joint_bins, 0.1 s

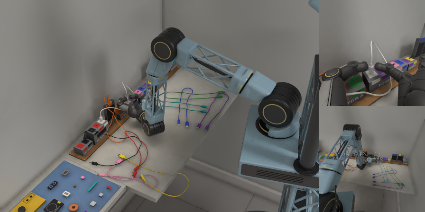R joints 14 70 2 106 32 -87 89, 803 -313 906, 71 -70 -1, -70 -71 -5, 16, tips 0 -22 157, 30 124 157, 0 17 160, -30 125 157. Torso joints 593. Base. Camera 116 1435 2290, 22 -76 -61, -96 -27 -2

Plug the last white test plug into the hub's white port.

126 127 128 132 130 125 129 25 128 129 129 128 128 128 128 128 128 128 128 128 128 128 128 128
